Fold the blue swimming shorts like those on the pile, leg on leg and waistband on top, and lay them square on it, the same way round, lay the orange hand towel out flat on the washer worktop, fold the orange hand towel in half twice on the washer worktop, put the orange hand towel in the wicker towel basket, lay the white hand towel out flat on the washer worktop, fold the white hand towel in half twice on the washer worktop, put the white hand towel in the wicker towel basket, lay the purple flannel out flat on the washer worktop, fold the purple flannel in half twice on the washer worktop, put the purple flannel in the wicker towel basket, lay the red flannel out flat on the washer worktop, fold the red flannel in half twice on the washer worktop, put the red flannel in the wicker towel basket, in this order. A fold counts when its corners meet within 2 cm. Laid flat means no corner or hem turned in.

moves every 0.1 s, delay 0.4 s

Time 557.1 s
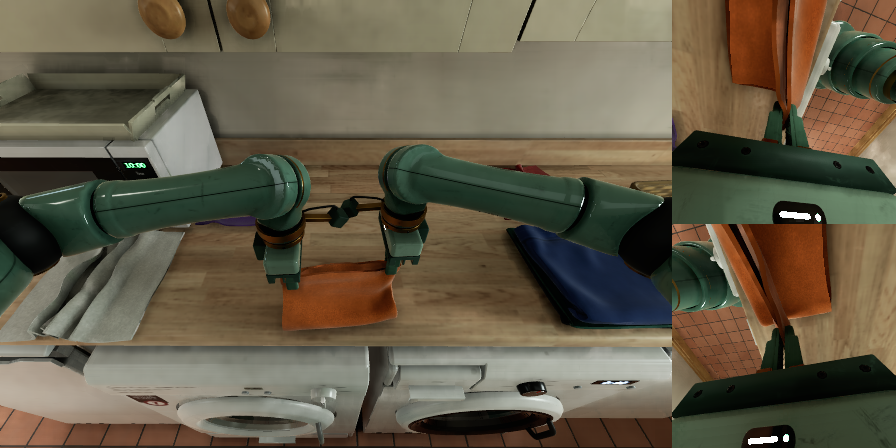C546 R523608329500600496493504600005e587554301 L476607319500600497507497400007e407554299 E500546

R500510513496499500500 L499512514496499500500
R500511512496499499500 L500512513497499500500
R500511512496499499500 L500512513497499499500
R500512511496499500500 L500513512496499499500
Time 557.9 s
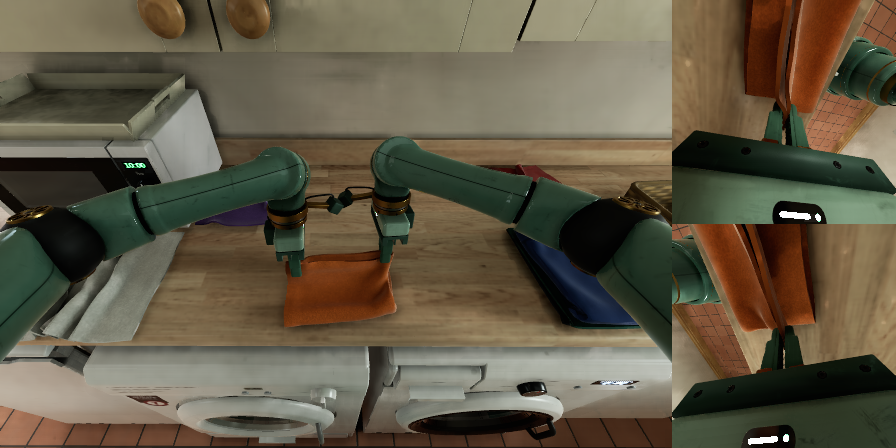C546 R522617342502598482489518598005e574558304 L476618332502598482511482402007e416560300 E500546

R500512504 L500512505498500499500
R500509502499500500500 L501509504
R500506501 L501507502499500500500
R501503500499500500500
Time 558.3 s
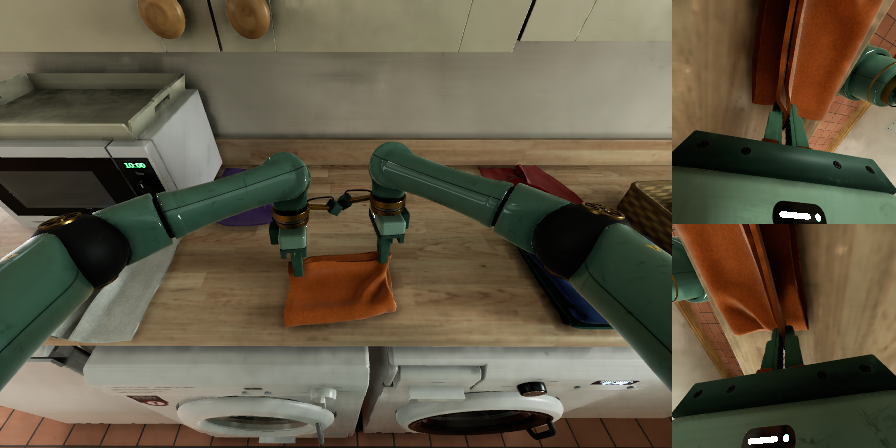C546 R522623345503597477488523597005e568561304 L475625336502597477511477403007e421563300 E500546

hold
hold
hold
L500500500
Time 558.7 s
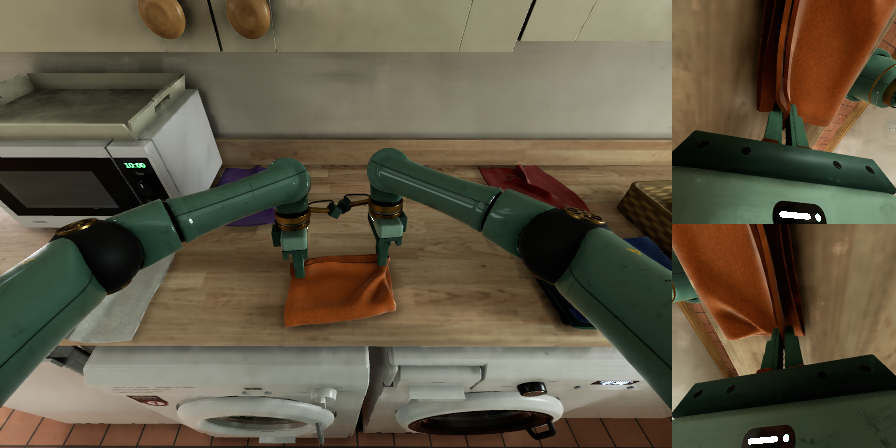C546 R522626346503597475489525596005e565562304 L476628337503597475511475404007e423565300 E500546

R500500500 L500501500
R500503501 L500503500
R500505501 L500505500
R501505500 L499506500
R501505500 L499506500
R501506500 L499506501
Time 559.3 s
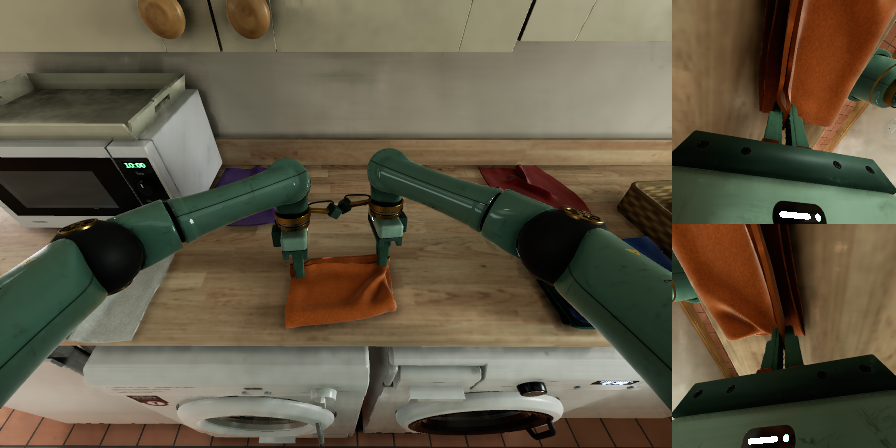C546 R522627346503597475489525596005e565562304 L476628337503597475511475404007e423565300 E500546

R500506501502500500510 L499505502502500500505
R500504503506500500507 L499503503506500501500
R500503505509500500511 L499501504509500501512
R500500505510500501500 L499500505510500501500
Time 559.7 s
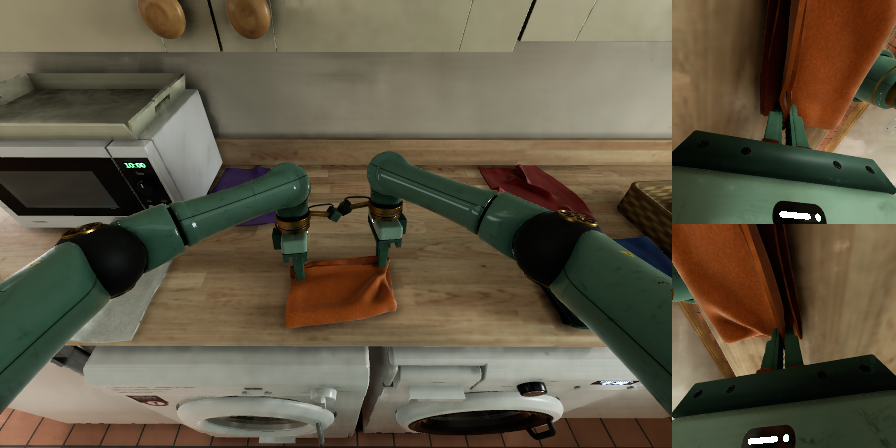C546 R523629347503597475489525596005e564563304 L475631337503597475511475404007e424567300 E500546

R500499505509500501518 L499500505509500501511
R499499506509500501500 L500499505509500501500
R499499506510500501510 L499499505510500501511
R499499506510500501500 L499498506510500501500
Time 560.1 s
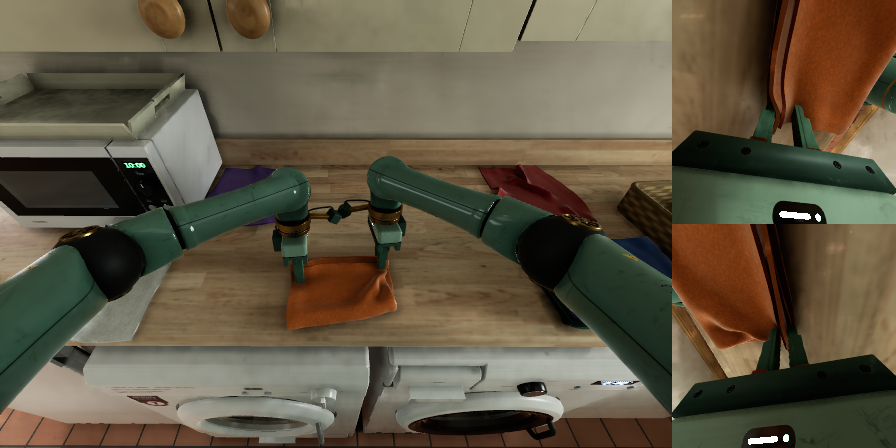C546 R522630348502599484489516598024e568564303 L475632339502599484511484402024e421567299 E500546

R500498505509500501511 L499498506509500501510
R500498506509500501500 L499498506509500501500
R500496505507500501500 L499496504507500501500
R500492502504500501500 L499492502504500500500
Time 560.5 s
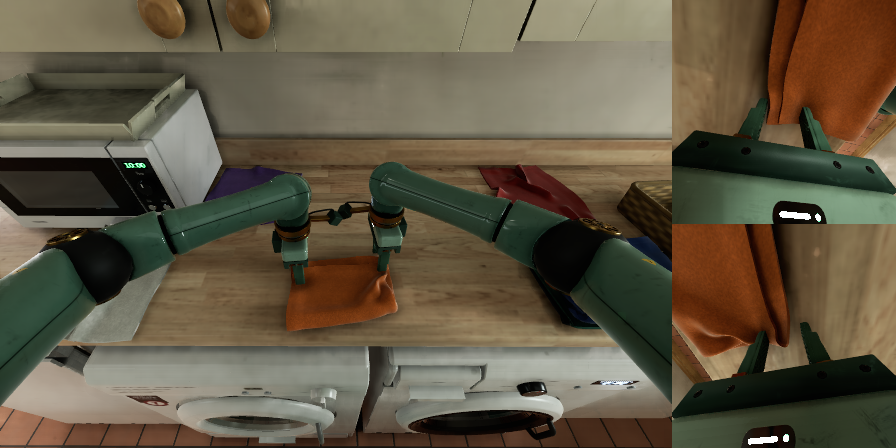C546 R522630351500600498489502599045e573565302 L475632341500600498511498401046e418568298 E500546

R501487500 L499487500
R501483499 L499483499
R501481498 L499481497
R502481496 L498481496
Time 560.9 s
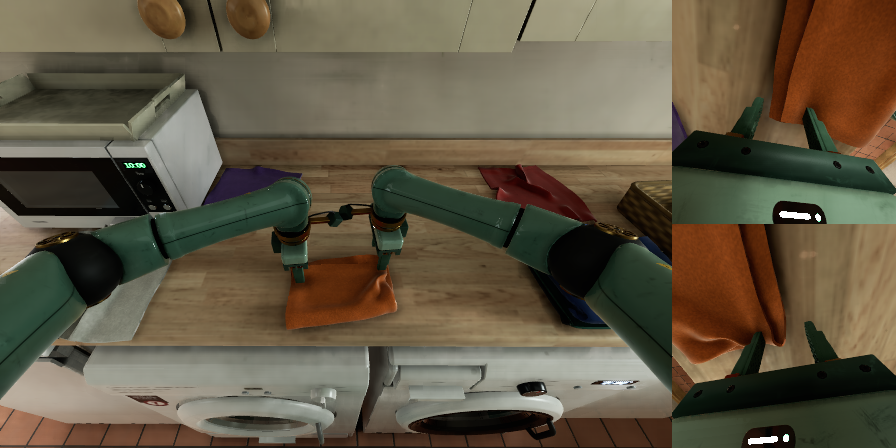C546 R522628353499600509489491599056e576565301 L474630343499600509511509401056e416567297 E500546

R502483494 L498483496
R502485494 L498485495
R502488495 L498488496
R501491496 L499492496
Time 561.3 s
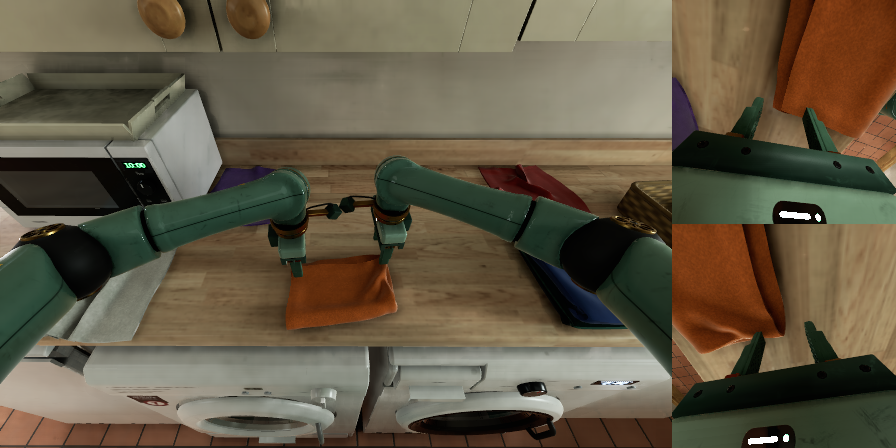C546 R522622352498599510489490599056e578562301 L474624343499599510511510401056e414564298 E500546

R500495497 L500495498
R500497498 L500497499
hold
hold
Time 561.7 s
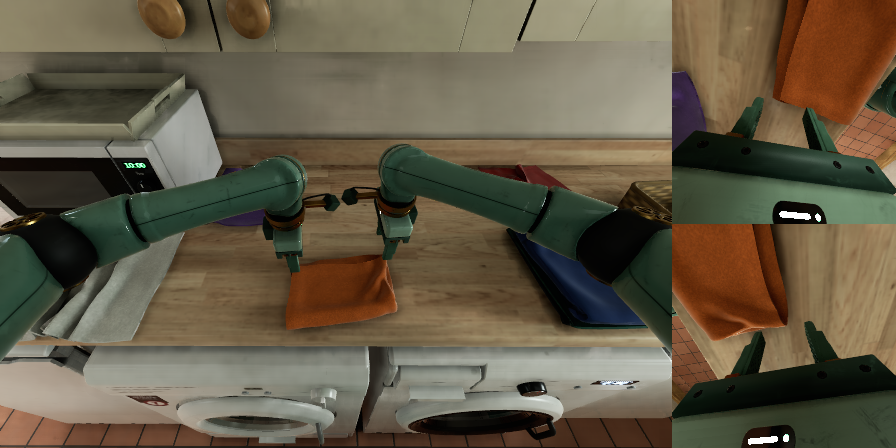C546 R523616350499599510489490599056e582559302 L473617341499599510512510401056e411561299 E500546

hold
L501503500497500500505
L502506500493500500515
L503509500490500499500
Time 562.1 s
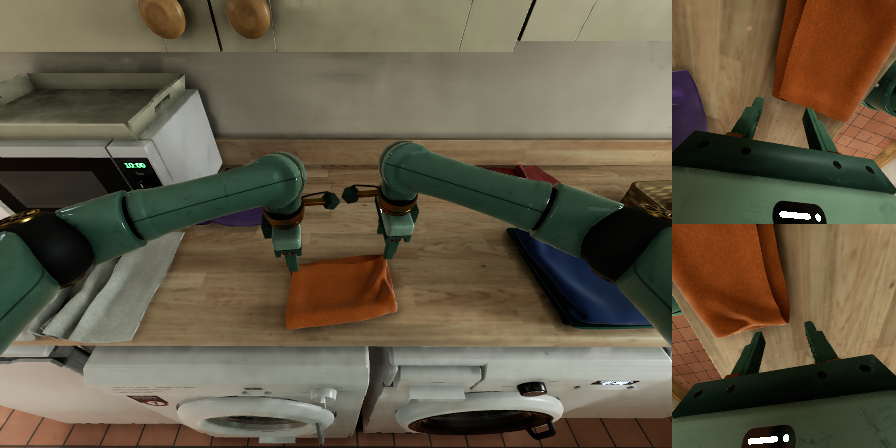C546 R523615349499599510489490599056e582558302 L473616341499600510511510401056e411560299 E500546

L502511500488500498509
L502512499487500498500
L502513498487500499507
L502514497489500499500
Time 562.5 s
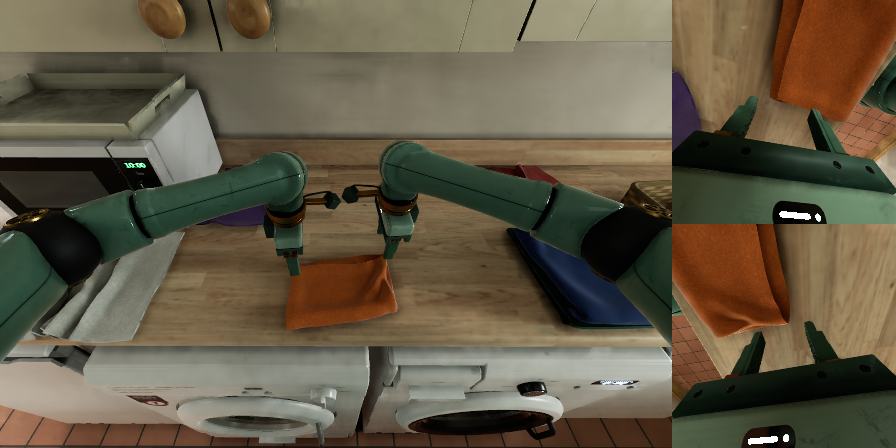C546 R523615349499599510489490599056e582558302 L474619341500600501512501401071e415561300 E500546

L501514496490500499503
L501513496492500499500
L500511496494500499500
L500509496496500500500
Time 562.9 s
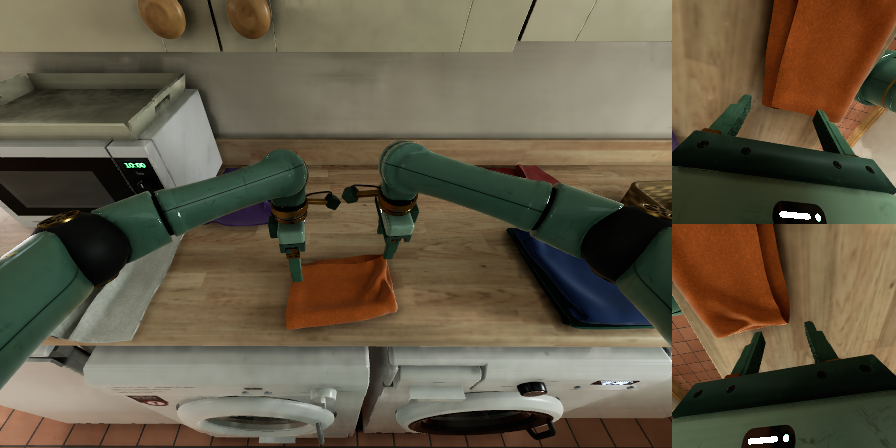C546 R523615349499599510489490599056e582558302 L475624341502599484511484402087e420562301 E500546

L500507497497500500500
L500503496
L500500495500500500503
L500500494
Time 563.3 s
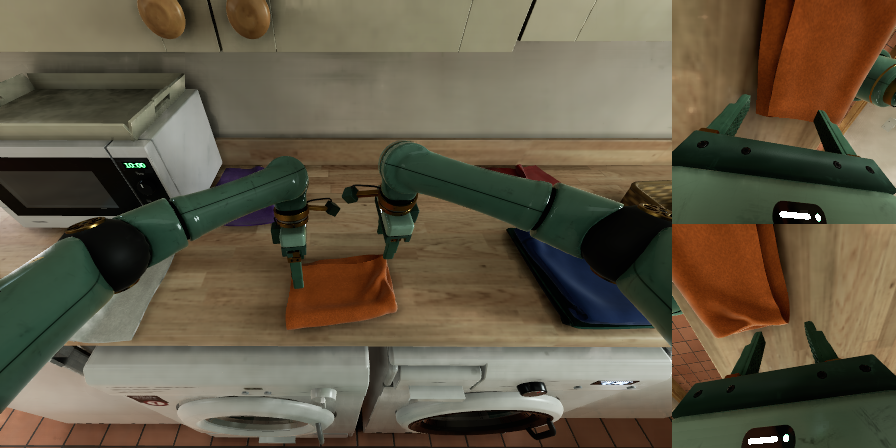C546 R523615349499599510489490599056e582558302 L475630339503596472511472405090e426565301 E500546

L500500493
L501499492
L501499492
L500499493
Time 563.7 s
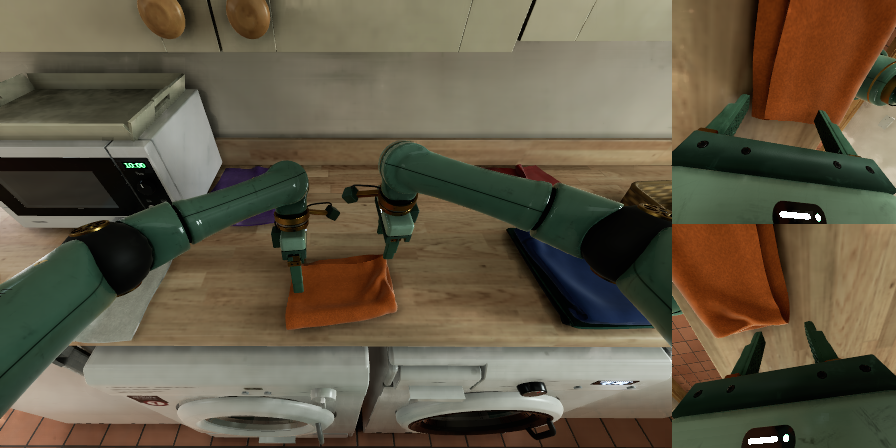C546 R523615349499599510489490599056e582558302 L475631337503596471511471405093e425566300 E500546

L500500494
L500500495
hold
L500499498
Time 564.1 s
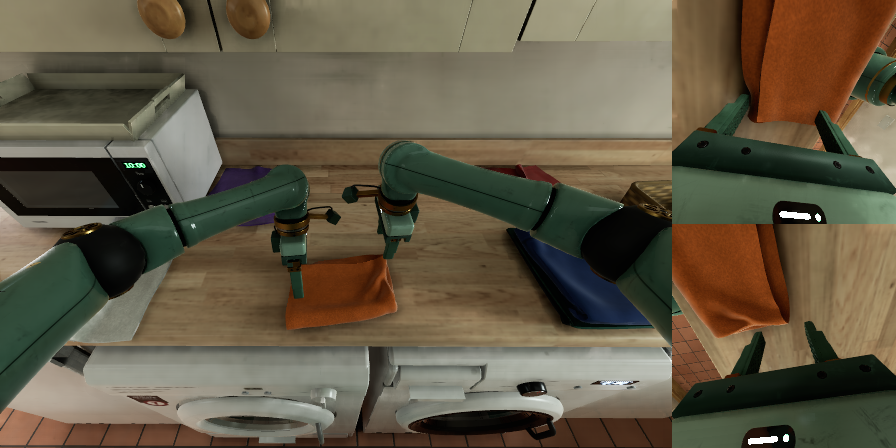C546 R523615349499599510489490599056e582558302 L475631334503596471511471405093e423566300 E500546

hold
hold
hold
R503497499 L500500501
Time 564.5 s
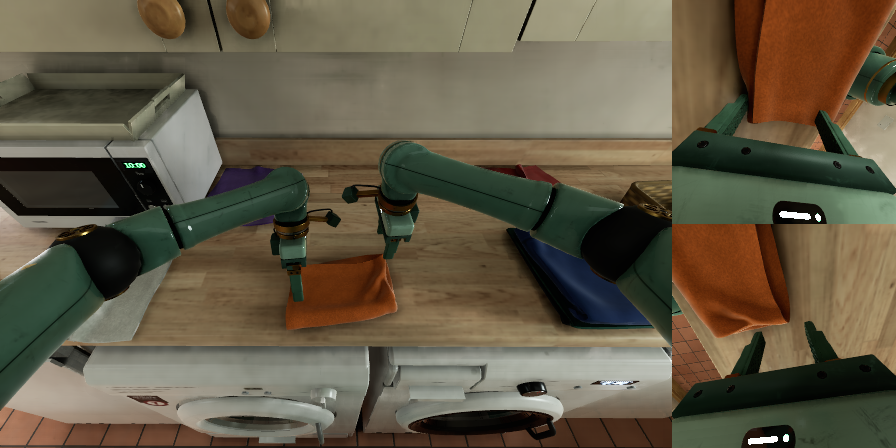C546 R523615349499599510489490599056e582558302 L475631333503596471511471405093e422567299 E500546

R507495498 L500500502
R510493496500500499500 L500499503
R512492495 L500498504
R513492495 L499498504
R513493495501501500500 L499498503502500500500
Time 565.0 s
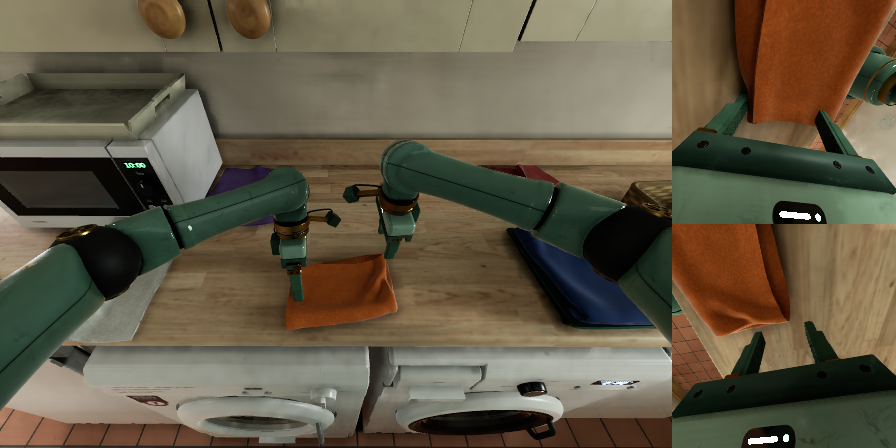C546 R525614349499599510489490599056e583558301 L475631333503596471511470405093e423567299 E500546

R513493495503501500500 L500496502503500500500
R513493495504501500500 L500493502504500500500
R513494494504502500500 L500491502504500501500
R512495493503502500500 L499490502504500501500
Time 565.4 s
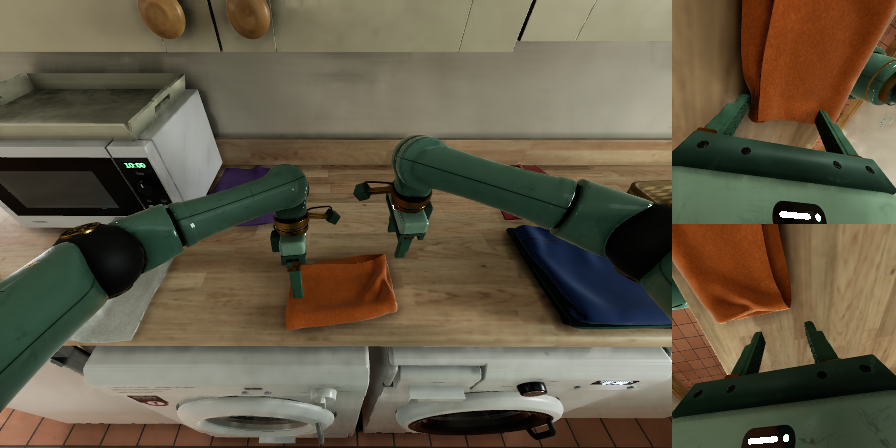C546 R530611347499599511489489599056e589556300 L475630335503596472511471405093e423566300 E500546

R511496493503502500500 L500490501503500500500
R510497494e512503492 L500491501502500500500
R507498495502501500500 L499492501502500500500
R505499497 L499494500
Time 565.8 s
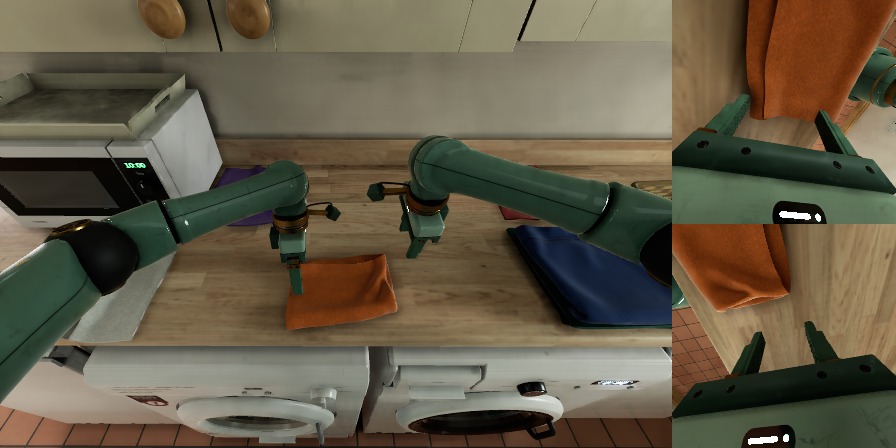C546 R536608345500599517491483598056e596555297 L475627336502597477511477403093e421564300 E500546

R503499498
R501499499
hold
hold
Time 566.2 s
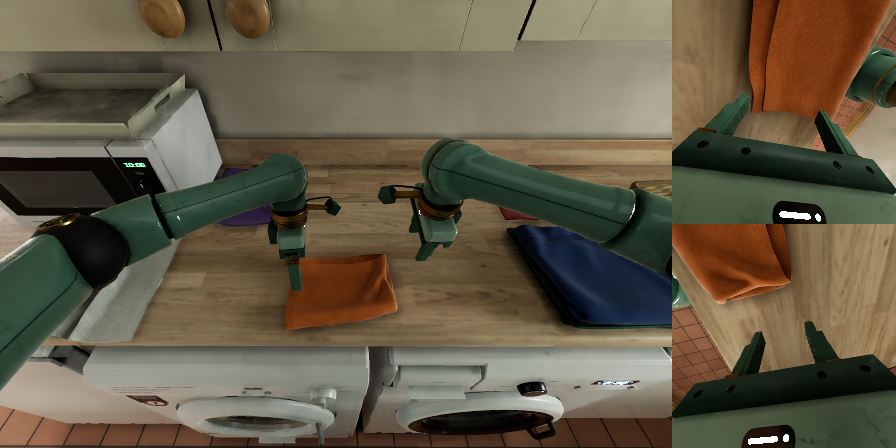C546 R539607343500598520493480598056e599555294 L475624337502598480511480403093e419563300 E500546

hold
L501499499
hold
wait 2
L501500496504500501500
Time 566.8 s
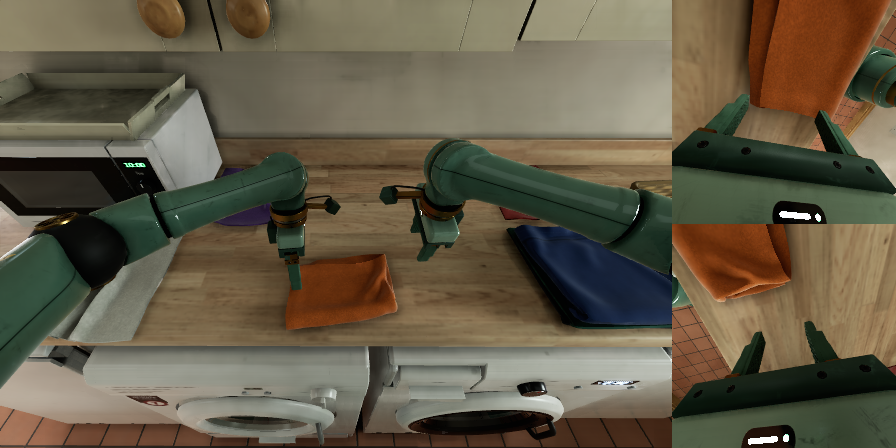C546 R539607343500598520493480598056e600555294 L475623336503598480511480403093e419563300 E500546

L503500493508500501500
L504500490511500501500
L504500489512500501500
L505501487512500501500e490507494
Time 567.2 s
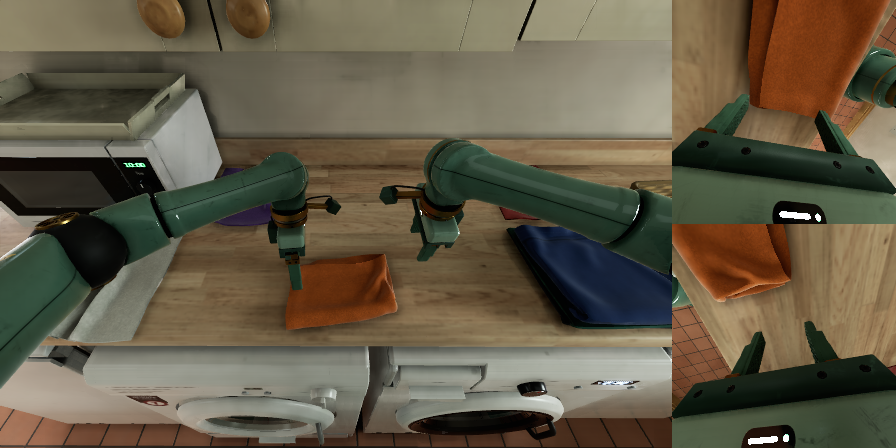C546 R539607343500598520493480598056e600555294 L475623336502598482511482402093e418563300 E500546

L505503487511500501500
L504507488510499501500
L503509491509500501500
L501510494506500501500
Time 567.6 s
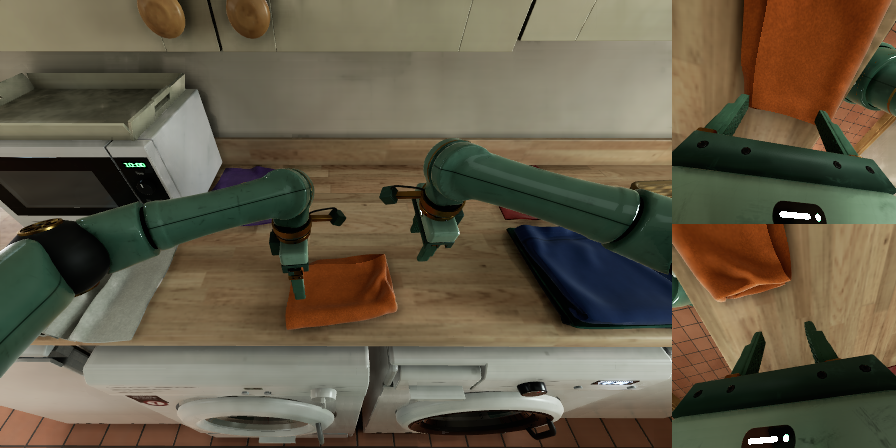C546 R539607343500598520493480598056e600555294 L477624331500600499511499401093e413564298 E500546

L500510497
L500509498
L500507499
L500504498
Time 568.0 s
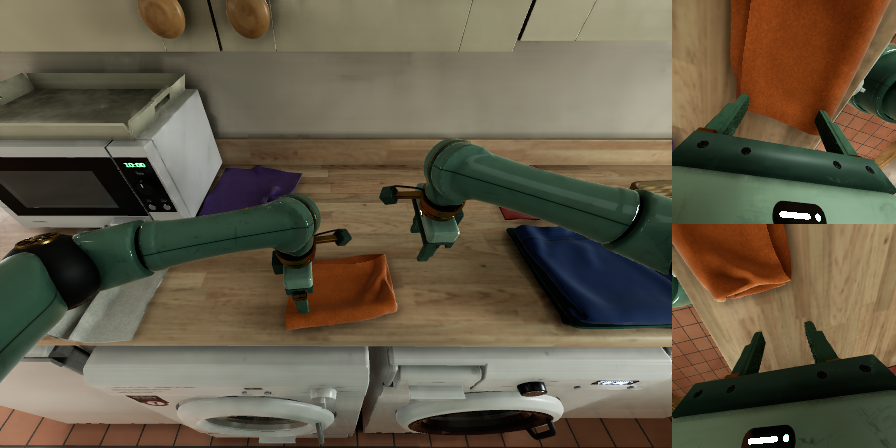C546 R539607343500598520493480598056e600555294 L478627328499599512511512401093e412568296 E500546

L500501497
L500500496
L500500496
L500500495
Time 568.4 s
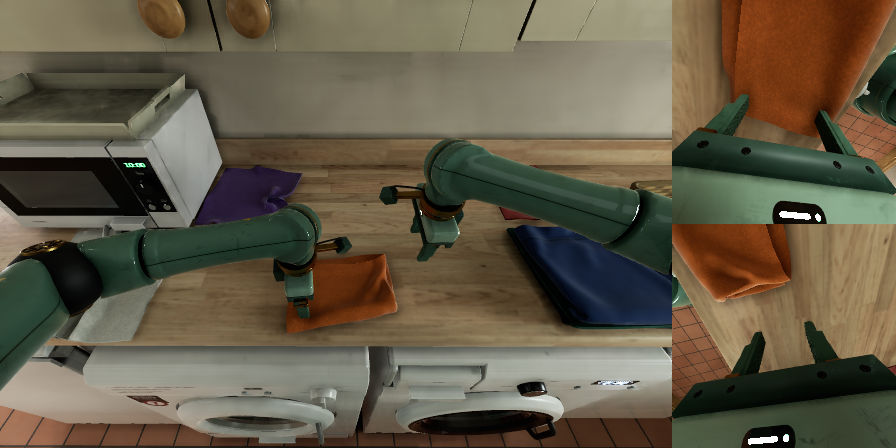C546 R539607343500598520493480598056e600555294 L478630327498599512512512401093e412570295 E500546

L501500495
L501501496
L501500496
L500500497
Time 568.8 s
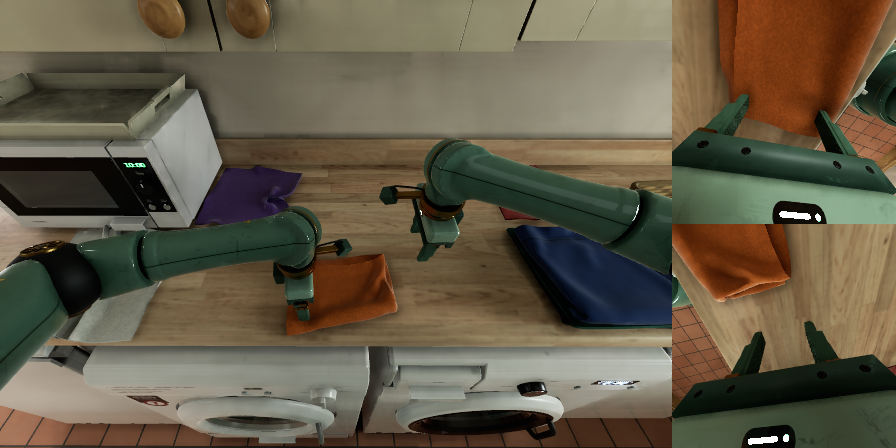C546 R539607343500598520493480598056e600555294 L479630325499599512512512401093e412570295 E500546

L500500498
hold
hold
L500500499
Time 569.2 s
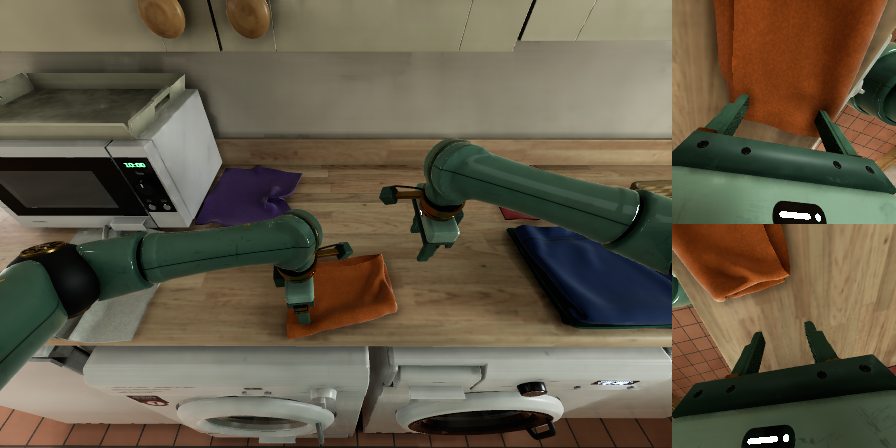C546 R539607343500598520493480598056e600555294 L479630324498599512512512401093e411570295 E500546

hold
R501500499501500500500 L500499499
R508500497503502501500 L500492500499500500500
R515499495505503501500 L500485501
R519499493507503501500 L501482501499502500500
R520500492507503501500 L501484501498505500503
R517500493506502501500 L502488502498510500500
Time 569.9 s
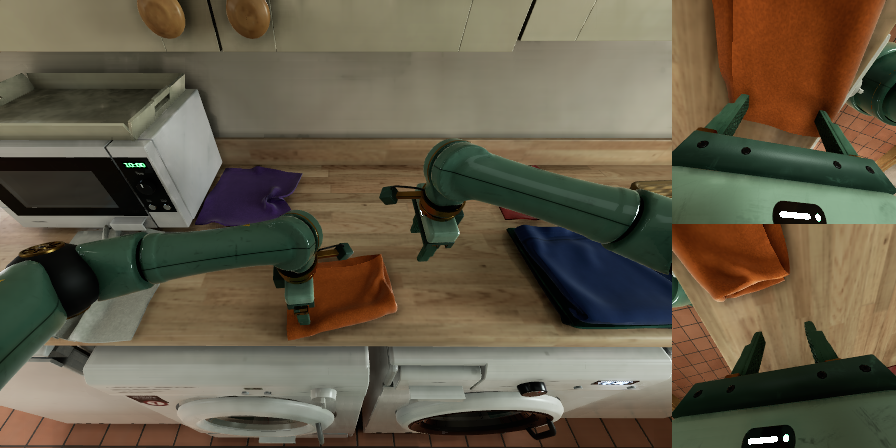C546 R540607343500598521493479598056e602555293 L479630324498599511512512401093e411569295 E500546

R514500494504501500500 L503493502498514501503
R512501494503500500500 L505496501498516501500
R510501494503500500500 L507496501498517500503
R509501495503500500500 L509496500498517500500
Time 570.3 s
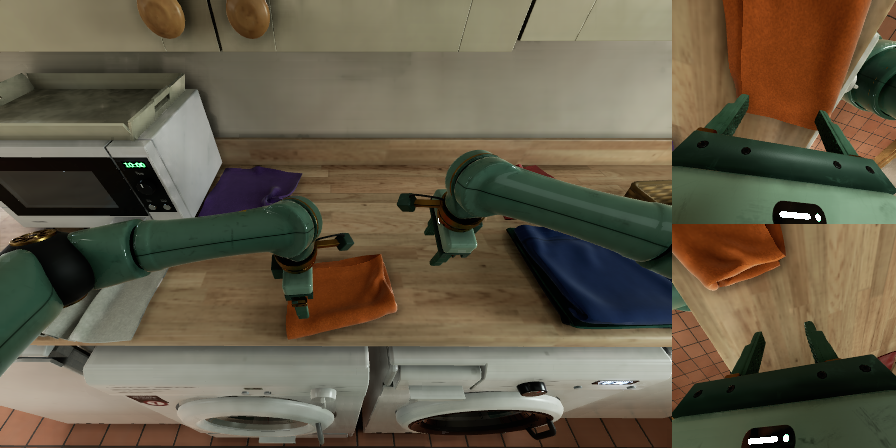C546 R548607340499595530498470595056e610556286 L479623324499600509506509401096e411565297 E500546

R509500495503500500500 L509497500498517501503
R508500495503500500500 L510498500498517501500
R507501496504500500500 L510498501498517500503
R506501496504500500500 L510498501498517500500
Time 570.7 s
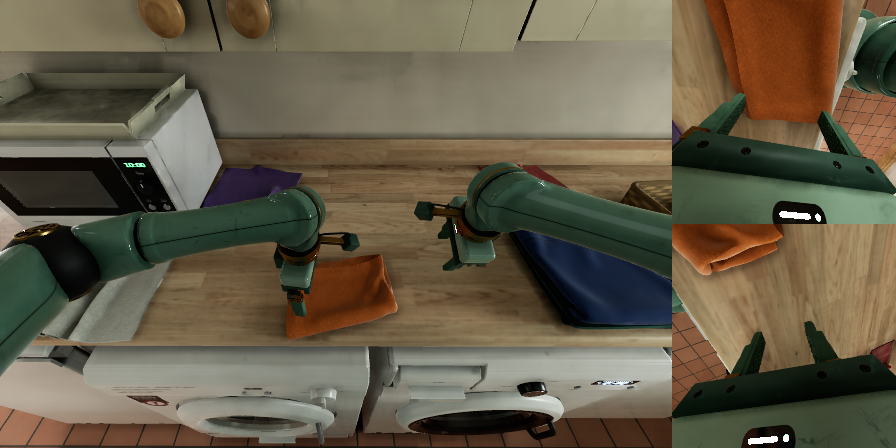C546 R553607338499594535499465594056e615556281 L482621325500600506482506402102e414565298 E500546

R506501496503500500500 L509499500498517501500
R506501495503500500500 L509499500498516501500
R506501495503500499507 L509499500499516500500
R505501495503500500500 L509500500499517500500
